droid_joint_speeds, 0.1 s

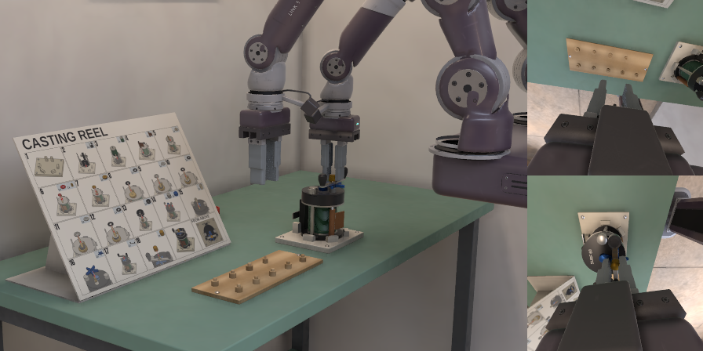R joints -30 26 30 87 0 36 109, 416 18 999, 0 0 -100, -98 -19 0, 17. L joints 12 15 30 100 -1 35 -12, 416 266 1037, -1 0 -100, -1 -100 0, 32. Torso joints 797. Base. Camera -415 1456 1348, 56 -80 -21, -82 -58 1

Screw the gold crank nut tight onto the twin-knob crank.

[0.00, 0.00, 0.00, 0.00, 0.01, -0.01, 2.10, 0.89, 0.00, 0.00, 0.00, 0.00, 0.00, 0.00, 0.00, 0.66, 0.000, 0.000, 0.000, 0.00]
